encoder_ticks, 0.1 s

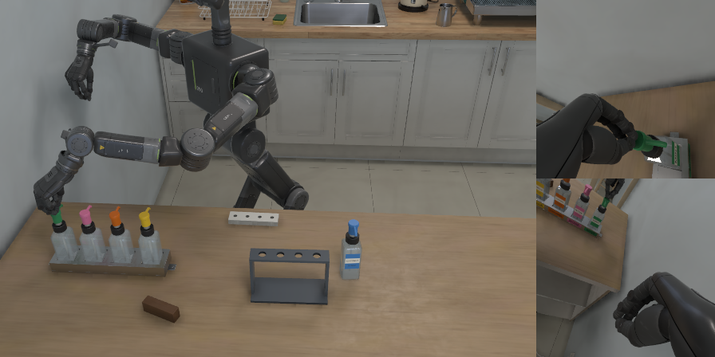R joints 93 80 -71 125 92 -72 18, 376 -282 1165, 0 0 -100, 87 49 0, 0, tips 16 42 123, 24 50 125, 7 50 125, -10 41 60, -21 40 55. L joints 78 19 -59 57 52 -69 22, 684 143 1082, 2 -1 -100, -99 17 -2, 0, tips 16 -45 124, 24 -51 125, 7 -50 125, -10 -41 58, -22 -41 53. Torso joints 376. Base. Camera 977 1456 2014, -51 -64 -57, -77 64 -2
3103,2958,1239,3472,3095,1227,2253,0,16,42,123,24,50,125,7,50,125,-10,41,60,-21,40,55,2935,2269,1377,2697,2634,1259,2301,0,16,-45,124,24,-51,125,7,-50,125,-10,-41,58,-22,-41,53,376,0,0,2048

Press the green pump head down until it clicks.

3104,2955,1239,3469,3095,1226,2253,0,16,44,123,24,49,125,7,49,124,-10,41,60,-22,40,54,2922,2267,1370,2690,2630,1265,2299,0,17,-63,115,22,-43,121,5,-41,120,-10,-42,56,-22,-42,51,375,0,0,2048
